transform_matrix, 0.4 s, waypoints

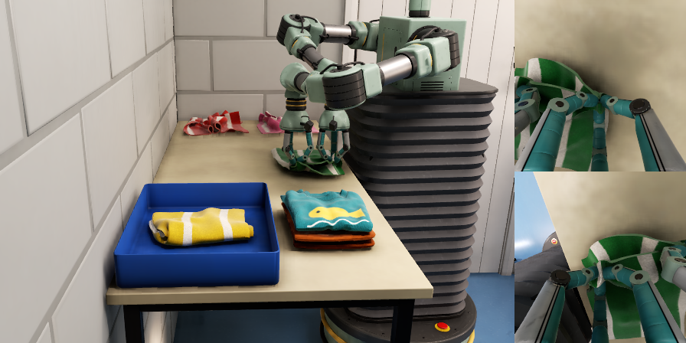R 305 144 48, -1 8 -100, 70 -71 -6, 5, tips 0 -9 144, 8 6 142, -12 6 143. L 423 151 49, 0 9 -100, 72 70 6, 5, tips 0 8 144, 10 -6 142, -9 -7 143. Base. Camera 685 1628 506, -10 -94 -31, -100 10 1
right matrix: 0.712 0.703 -0.008 0.305 0.701 -0.709 0.083 0.144 0.053 -0.064 -0.997 0.048; gripper: 0.005; thumb: 0.000 -0.009 0.144; index: 0.008 0.006 0.142; middle: -0.012 0.006 0.143
left matrix: -0.699 0.715 0.005 0.423 0.713 0.696 0.086 0.151 0.058 0.063 -0.996 0.049; gripper: 0.005; thumb: 0.000 0.008 0.144; index: 0.010 -0.006 0.142; middle: -0.009 -0.007 0.143
base: 0.000 0.000 0.000

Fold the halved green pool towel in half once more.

right matrix: 0.711 0.703 -0.003 0.304 0.696 -0.703 0.146 0.130 0.101 -0.106 -0.989 0.060; gripper: 0.028; thumb: 0.000 0.017 0.125; index: -0.022 -0.013 0.114; middle: 0.020 -0.012 0.116
left matrix: -0.699 0.715 0.009 0.422 0.707 0.690 0.153 0.134 0.103 0.114 -0.988 0.061; gripper: 0.028; thumb: 0.000 -0.018 0.124; index: -0.020 0.011 0.116; middle: 0.021 0.012 0.115
